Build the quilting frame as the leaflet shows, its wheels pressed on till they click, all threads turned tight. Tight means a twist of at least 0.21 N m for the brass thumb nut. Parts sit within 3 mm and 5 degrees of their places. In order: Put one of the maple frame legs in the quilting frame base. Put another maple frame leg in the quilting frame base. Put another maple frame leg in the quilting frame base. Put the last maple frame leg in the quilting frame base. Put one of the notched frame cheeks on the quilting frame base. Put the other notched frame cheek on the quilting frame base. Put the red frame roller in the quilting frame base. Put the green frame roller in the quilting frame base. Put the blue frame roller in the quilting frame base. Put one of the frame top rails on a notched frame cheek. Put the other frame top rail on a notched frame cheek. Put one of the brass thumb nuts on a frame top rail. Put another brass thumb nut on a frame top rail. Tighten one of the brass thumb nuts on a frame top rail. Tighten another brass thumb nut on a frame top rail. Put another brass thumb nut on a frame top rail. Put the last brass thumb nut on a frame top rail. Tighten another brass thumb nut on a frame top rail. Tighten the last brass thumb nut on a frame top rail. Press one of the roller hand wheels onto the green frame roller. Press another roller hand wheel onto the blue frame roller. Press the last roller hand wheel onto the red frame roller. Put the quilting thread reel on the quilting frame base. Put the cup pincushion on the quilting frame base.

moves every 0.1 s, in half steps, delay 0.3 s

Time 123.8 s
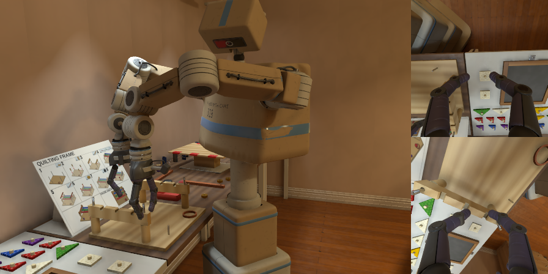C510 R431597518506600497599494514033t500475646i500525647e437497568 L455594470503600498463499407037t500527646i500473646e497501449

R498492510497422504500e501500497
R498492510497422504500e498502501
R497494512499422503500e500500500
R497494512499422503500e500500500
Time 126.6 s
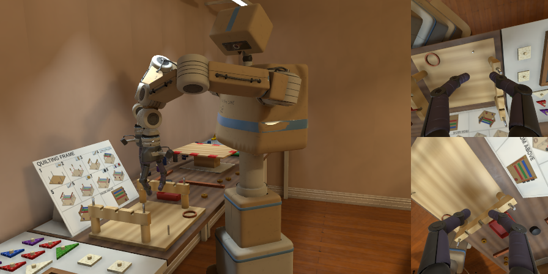C510 R437593578501600500460500592033t500475646i500525647e452493619 L455594518502600497447499415037t500527646i500473646e493501486

B487486486
B494493493
B495492493
B491483486
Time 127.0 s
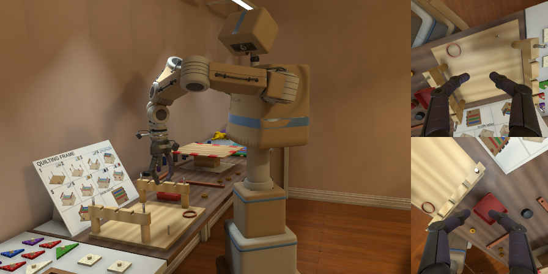C510 R446593603500600500468501595033t500475646i500525647e466494643 L459593541502600497440499420037t500527646i500473646e493501508

B485472477
B479463469
B475456463
B472452459
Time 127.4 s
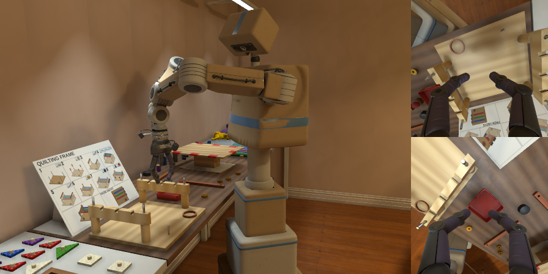C510 R448594610501600501471500596033t500475646i500525647e469494651 L458594548502600498437500422037t500527646i500473646e493501515

B472451458
B471451458
R503498501 B474455462
B477460466
